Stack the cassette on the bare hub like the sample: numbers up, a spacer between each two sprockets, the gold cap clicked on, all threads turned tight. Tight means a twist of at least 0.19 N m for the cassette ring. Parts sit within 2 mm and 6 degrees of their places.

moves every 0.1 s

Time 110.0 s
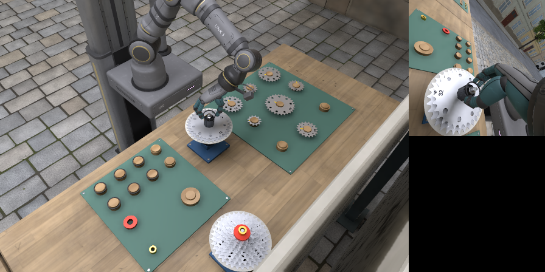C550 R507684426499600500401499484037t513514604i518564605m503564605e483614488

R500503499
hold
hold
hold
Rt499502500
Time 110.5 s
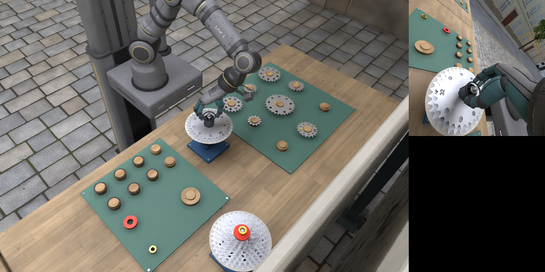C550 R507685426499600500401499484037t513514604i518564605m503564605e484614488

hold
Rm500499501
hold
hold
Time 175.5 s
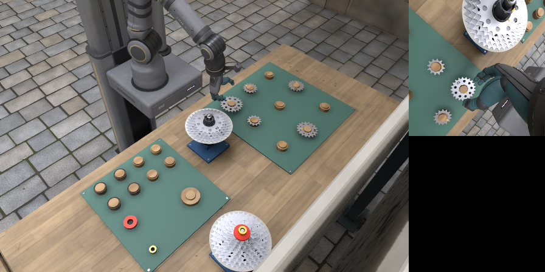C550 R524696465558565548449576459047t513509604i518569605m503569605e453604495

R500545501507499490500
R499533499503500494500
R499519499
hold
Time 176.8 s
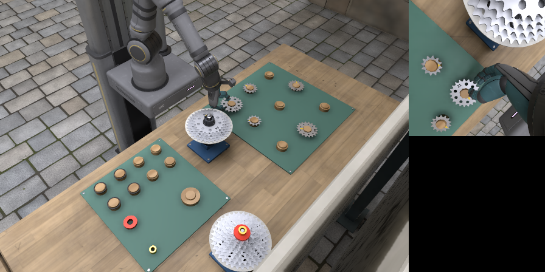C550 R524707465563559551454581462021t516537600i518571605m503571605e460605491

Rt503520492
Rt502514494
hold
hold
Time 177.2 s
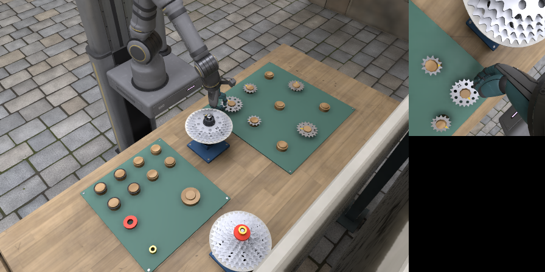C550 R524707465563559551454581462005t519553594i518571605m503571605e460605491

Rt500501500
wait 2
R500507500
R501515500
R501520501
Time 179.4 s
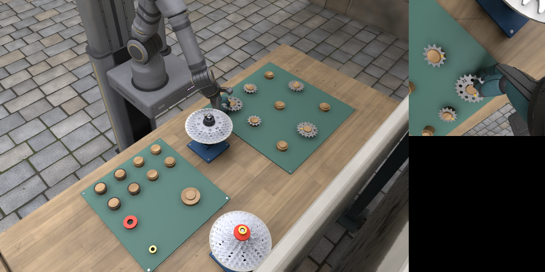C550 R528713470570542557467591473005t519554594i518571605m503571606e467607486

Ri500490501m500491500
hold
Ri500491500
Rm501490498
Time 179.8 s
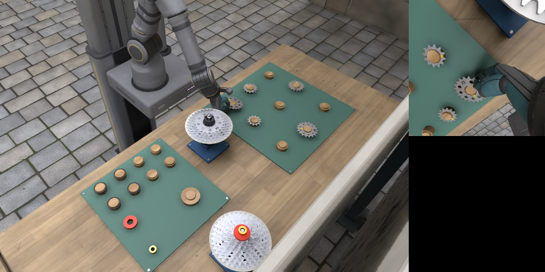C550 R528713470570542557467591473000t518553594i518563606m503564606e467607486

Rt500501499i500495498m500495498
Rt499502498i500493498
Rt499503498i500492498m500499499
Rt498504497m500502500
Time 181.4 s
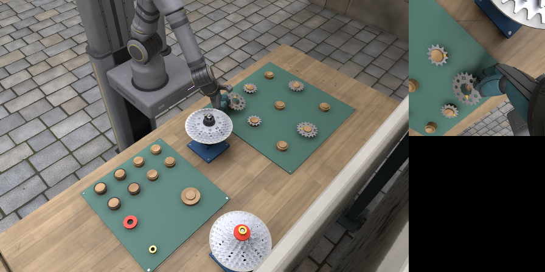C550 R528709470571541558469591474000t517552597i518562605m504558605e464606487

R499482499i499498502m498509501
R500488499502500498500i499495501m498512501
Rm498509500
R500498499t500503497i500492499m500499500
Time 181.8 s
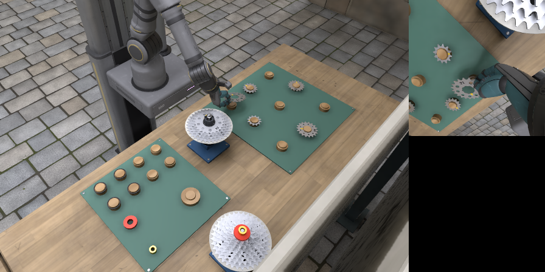C550 R528705470572537558471593476000t517553594i517562606m502569606e462606489

Ri500492498m501494500
hold
R500499500
R500493499
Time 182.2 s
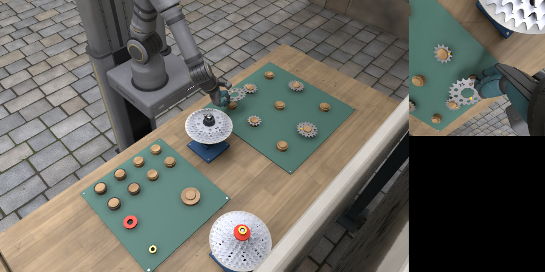C550 R528705470572537558471593476000t517553594i518559606m503564606e461606489

R500485499500499500500i500504500m500498500
R499473496500497500500i500506499
R498463492501495500500i501506499
R495454484501493500500t500502498m501498499
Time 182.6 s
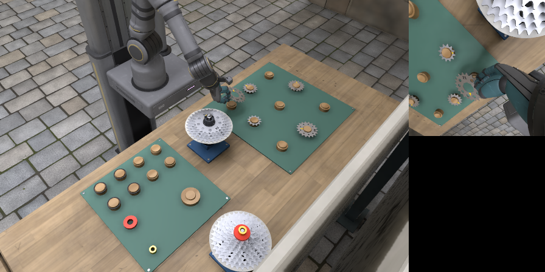C550 R527699470571537560472593476000t517553593i518565605m503563606e457605491

R492448476502491501500t500502497i501496499m501497498
R488447467503490502500m502496497
R485450459504489502500
R481457452506489503500
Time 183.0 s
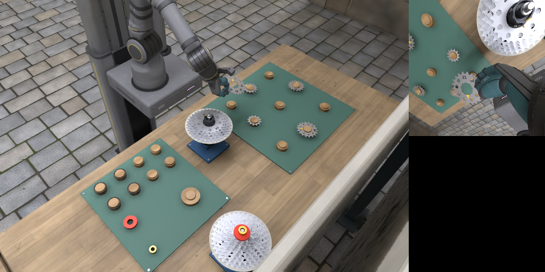C550 R524681460563537568473593475000t517554591i519564604m505560604e455604491

R479464447507489503500
R477472443508489504500
R476479441509489505500e537520458
R476488439510489506500
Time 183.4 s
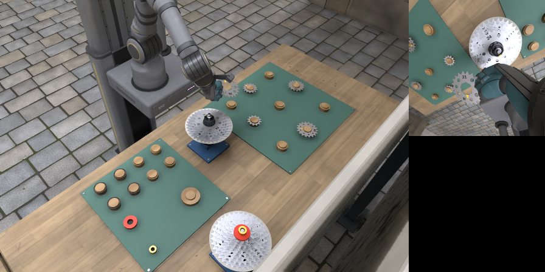C550 R516671443553533578472594479000t517554591i519564604m505560603e464608481

R476495439510489507500
R478504442510490507500
R479513448509491507500
R484520461507493505500
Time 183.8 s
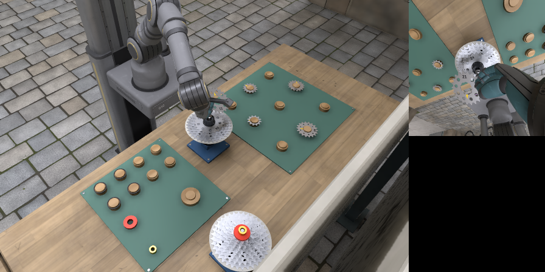C550 R508670424541528587466593486000t517554591i519564604m505560603e474620463

R489524475505496504500
R495523487503498502500
R498520495
R500517498
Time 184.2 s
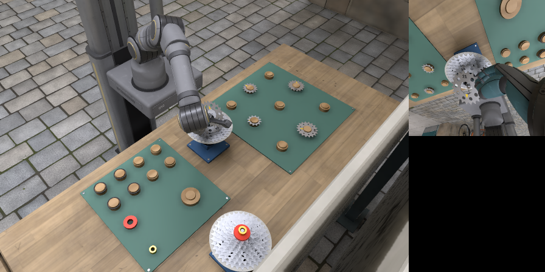C550 R505677418536525590463592489000t517554591i519564604m505560603e476629454

R500514500
R500510500
hold
hold
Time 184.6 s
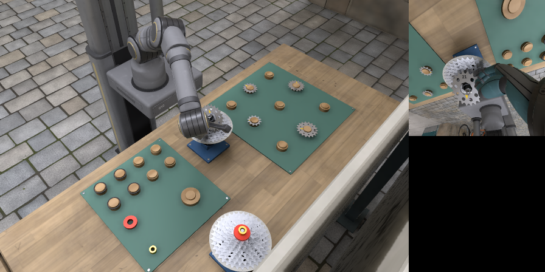C550 R505682418536525590463592489000t517554591i519564604m505560603e476630454

hold
hold
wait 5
R499499500499499498500
R499499500497498496500
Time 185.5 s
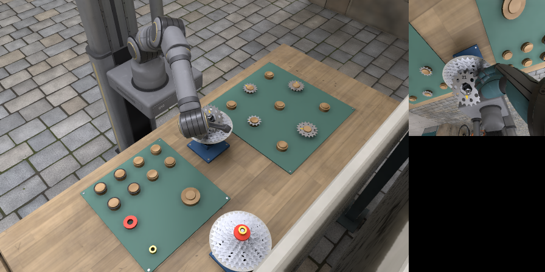C550 R505682418536525590464593488000t517554591i519564604m505560603e476629454

R499500501496497493500
R499500501495496491500
R498500501494495489500
R498500501493495488500
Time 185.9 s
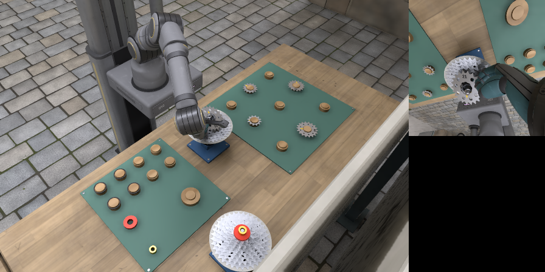C550 R505682418535527590473595483000t517554591i519564604m505560603e475627456

R498499502493495488500
R498500502493495488500
R498500502493495488500
R498500501493495488500
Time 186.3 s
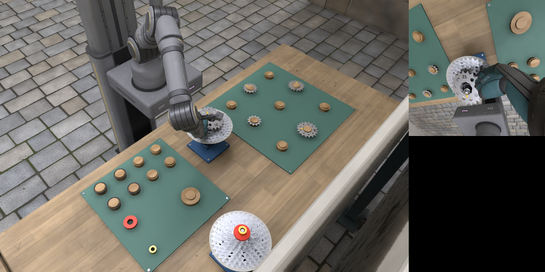C550 R504682419533530590489595472000t517554591i519564604m505560603e473623458

R498500501493495488500
R498499501493495489500
R498500501493495489500
R498500502494495489500
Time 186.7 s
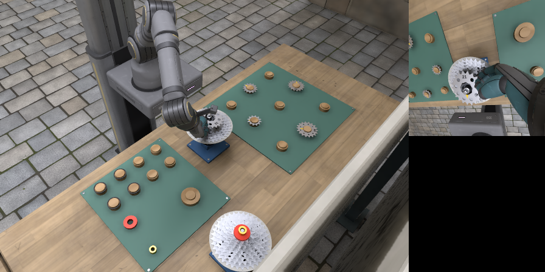C550 R504682419532533589503594465000t517554591i519564604m505560603e470620461

R498500501494494488500
R498500501494495489500
R498500501495496491500
R499500501496497493500
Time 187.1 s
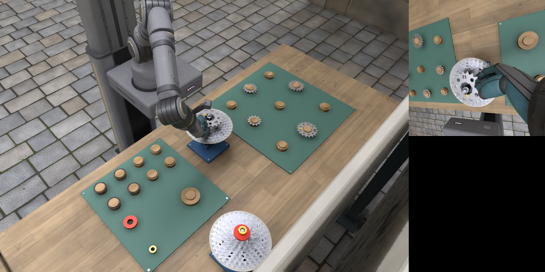C550 R503683420531535589516590459000t517554591i519564604m505560603e468618462

hold
hold
R500499500499500499500
hold
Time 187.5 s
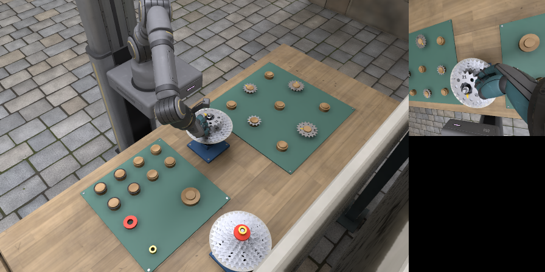C550 R503683420531535588519589458000t517554591i519564604m505560603e467618462

hold
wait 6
R499500499502499500500
R499500499504499500500
R499500499505499500500
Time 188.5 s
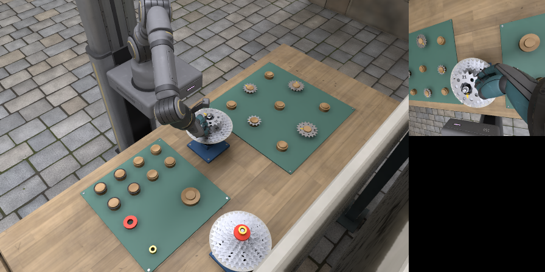C550 R503683420531534589519589459000t517554591i519564604m505560603e467618462

R500500499505500500500
R500500499505500500500
R500500499504500500500
hold
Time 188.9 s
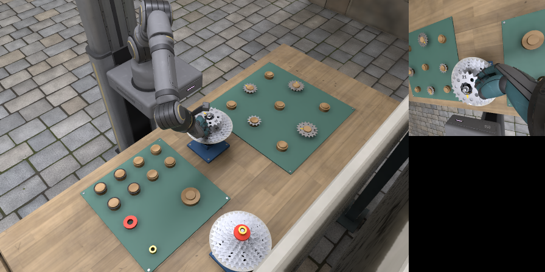C550 R503682420530529591519591464000t517554591i519564604m505560603e468620460

R500499499502500499500
hold
hold
hold
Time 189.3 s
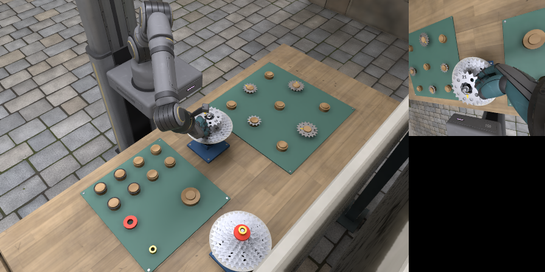C550 R503682419531527591520592466000t517554591i519564604m505560603e468620459

hold
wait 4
R500499501495499502500
R501499503491499504500
R501499503489499505500
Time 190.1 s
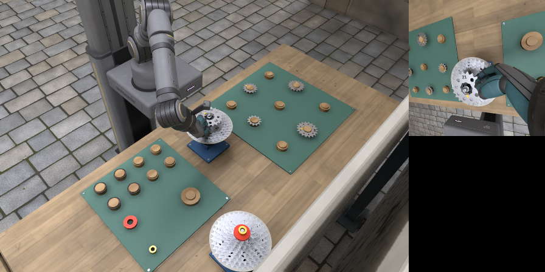C550 R503682420530531590519591462000t517554591i519564604m505560603e468619461

R501500503491500505500
hold
R500500500
R500501498500500500500
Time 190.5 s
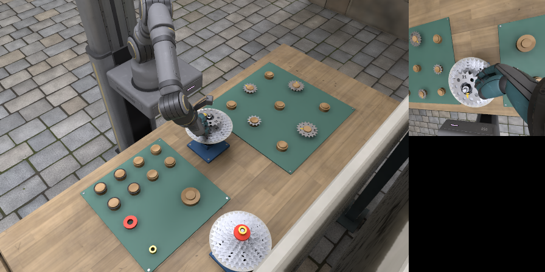C550 R503683420528540587515588455000t517554591i519564604m505560603e468617464

R499501497502500499500
R499502497504500498500
R499503497507500497500
R499504498508500496500
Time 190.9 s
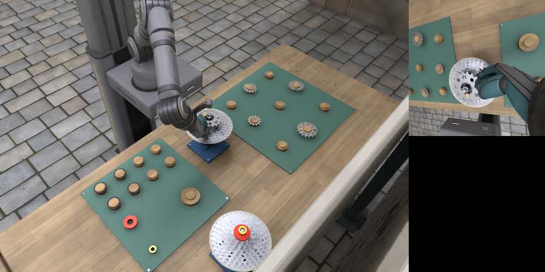C550 R503683420529535589517590460000t517554591i519564604m505560603e468618462

R499504498508500496500
R499503499506500497500
hold
hold
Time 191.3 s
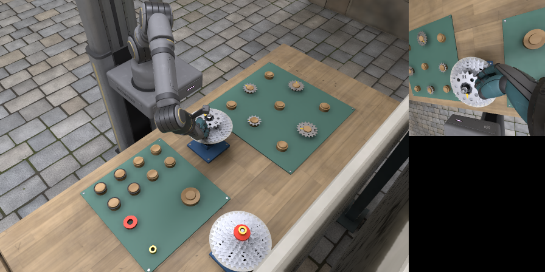C550 R503684419530528591520592465000t517554591i519564604m505560603e468621459

hold
hold
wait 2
R501500500
hold
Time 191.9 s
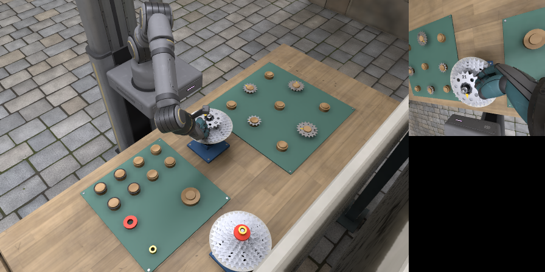C550 R503684419530528591520592465000t517554591i519564604m505560603e468621459

hold
R500500500
hold
hold
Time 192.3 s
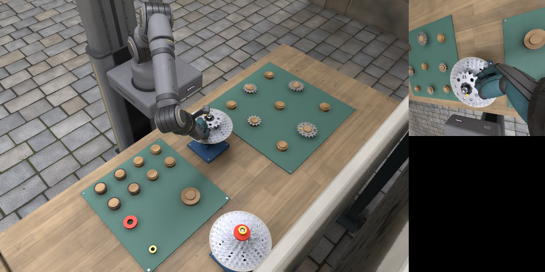C550 R503684419530528591520592465000t517554591i519564604m505560603e468621459

hold
hold
Rt499495504i500499500m498503503
Rt495480512i500499500m496503503
Rt494474513i500499500m495502503
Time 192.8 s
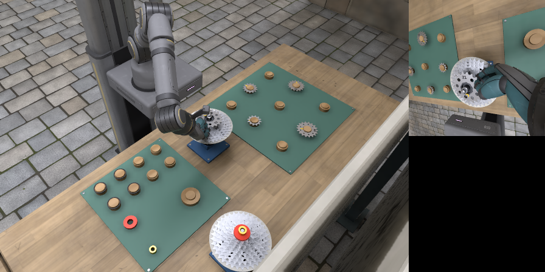C550 R503684419530528591520592465001t516549595i519564604m504562605e468621459

Rt495478510i500501500m495503502
Rt499498501i500500499m497504502
Rt502509496i500499500m501504500
Rt503512495i500499500m505504498
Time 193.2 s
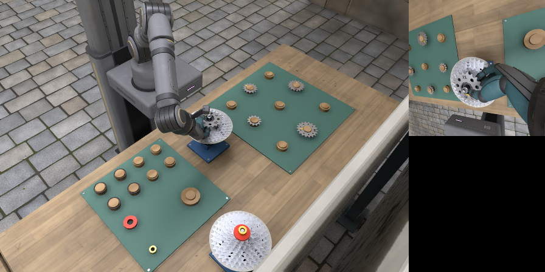C550 R503684419530528591520592465015t512535602i519564604m500563607e468621459

Rm505504497
Rm505504497
Rt500502499m505502498
Rm503501500
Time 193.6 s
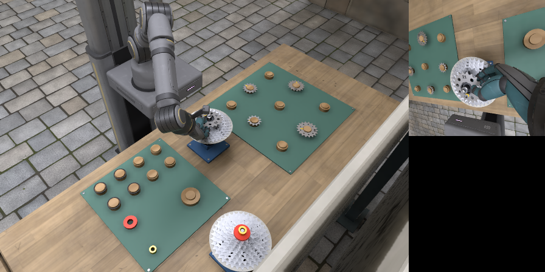C550 R503684419530528591520592465009t514542599i519564604m506564603e468621459

Rm499499502
Rm495496503
Rm495493502
Rm496493502
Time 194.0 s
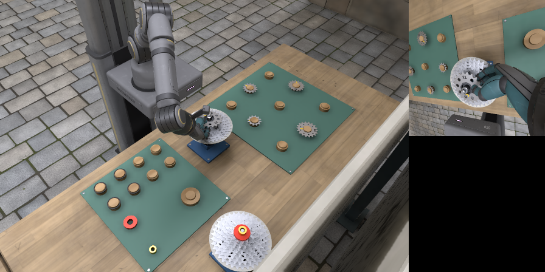C550 R503684419530528591520592465006t514543599i519564604m503560606e468621459

R501498500496501504500m496497501
R502494500491502510500m497502500
R502494500486503515500m499507499
R502496499483503517500m504508498
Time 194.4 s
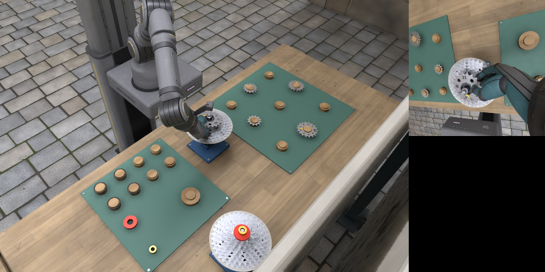C550 R503684419528537588511590458007t514543599i519565604m500561606e469618462

R502501497481503517500m505508497
R502505495480503517500i500499500m505502498
R501506495479503515500m501498500
R501505495478502513500m499496501
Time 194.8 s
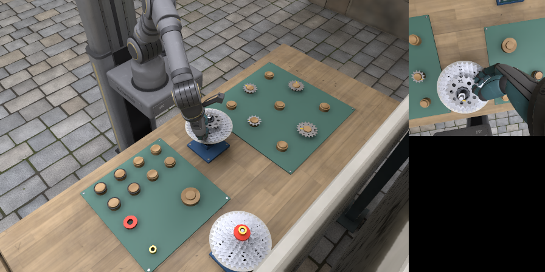C550 R504685418523557579495581442009t514543599i519564604m505566604e470614470

R500503496477502511500
R501502499476501510500
R501502501476501509500t500497502
R501502503475501508500t499495504m500499500
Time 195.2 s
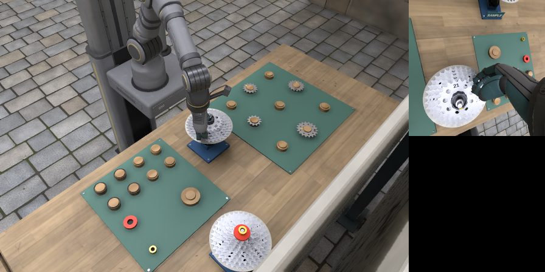C550 R504687417515580558483560422008t514543599i519564604m503563605e468610479

R502503505475501507500t499494504
R501503505475501507500t499495503
R501503505475500507500t499496502
R502503505475500506500
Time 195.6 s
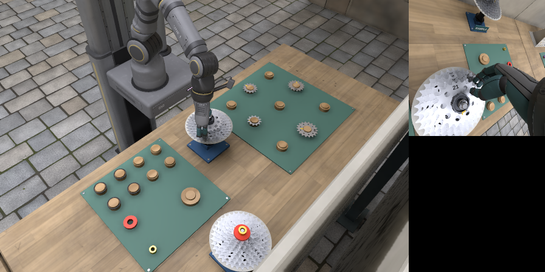C550 R504689417509593536478537410013t513537603i519564604m503562605e462606487

R501500501481500504500
R500494496488500502500
R499493493495500501500
hold
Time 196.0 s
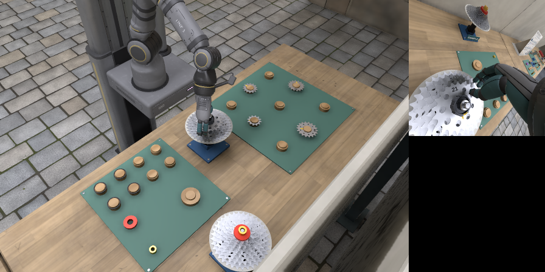C550 R504688417504599516477517404015t512535604i519564604m503562605e459605490

R499498497
hold
hold
hold
R499493499500499500500t500484501i499496501m500497501
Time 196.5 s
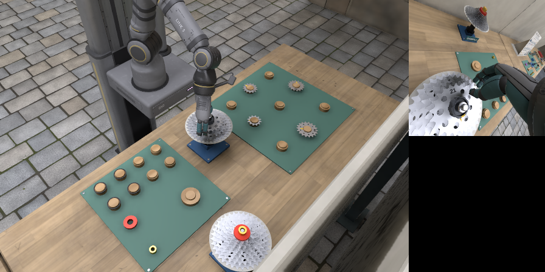C550 R503687416504599516477516404016t512535604i519564604m503562605e459605490

R498485498500498500500t500479501i499501501m500503501
R492474494499494501500t501475500i499507501m500509500
R484467489499490501500i500509500
R472464482498485501500
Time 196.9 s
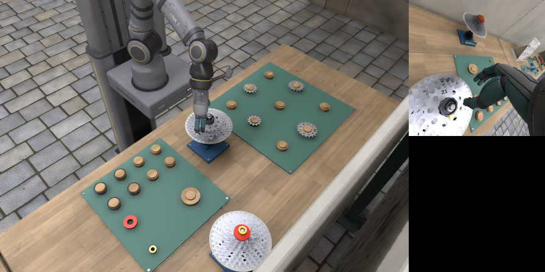C550 R500679414502599515484515402047t513510605i518569605m503569605e456604491

R461465475497481500500t500496500i500503500m500503500
R452473469496478500500
R447481466496477500500
R444492464496477500500
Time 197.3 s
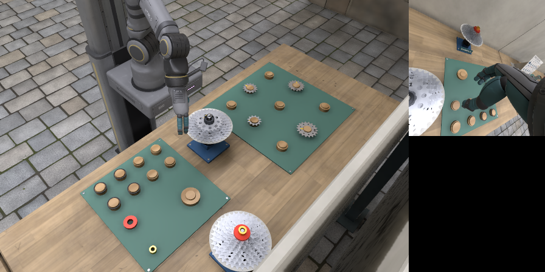C550 R485671404499599512508512401051t513507605i518571606m503571605e448604493

R444501464496477500500
R444510464496476499500
R445517465496476499500
R448525466495476499500
